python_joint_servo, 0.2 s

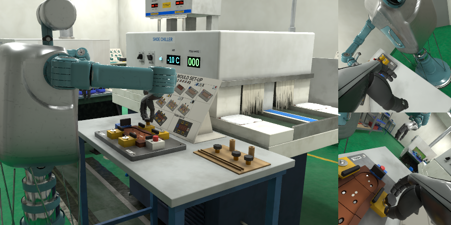R joints 93 32 -93 94 106 -53 -35, 481 -40 84, 0 0 -100, 1 100 0, 39, tips 14 20 124, 24 74 125, 6 74 125. L joints 88 90 -77 122 127 -80 -71, 315 321 153, 0 0 -100, 18 98 0, 64, tips 15 -7 124, 21 -87 126, 4 -86 125. Torso joints 292. Base. Camera -230 -1279 442, 54 81 -23, 83 -55 1
right.servo_j([1.624, 0.559, -1.619, 1.635, 1.843, -0.923, -0.610])
right.gripper.move(0.039)
right.move_thumb(0.014, 0.020, 0.124)
right.move_index(0.024, 0.074, 0.125)
right.move_middle(0.006, 0.074, 0.125)
left.servo_j([1.536, 1.575, -1.336, 2.125, 2.211, -1.393, -1.236])
left.gripper.move(0.064)
left.move_thumb(0.015, -0.007, 0.124)
left.move_index(0.021, -0.087, 0.126)
left.move_middle(0.004, -0.086, 0.125)
torso.move(0.292)
base.move(0.000, 0.000, 0.000)

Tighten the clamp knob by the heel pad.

right.servo_j([1.558, 0.427, -1.505, 1.383, 2.014, -1.242, -1.149])
right.move_thumb(0.015, 0.020, 0.124)
left.servo_j([1.537, 1.576, -1.335, 2.124, 2.212, -1.394, -1.237])
left.gripper.move(0.065)
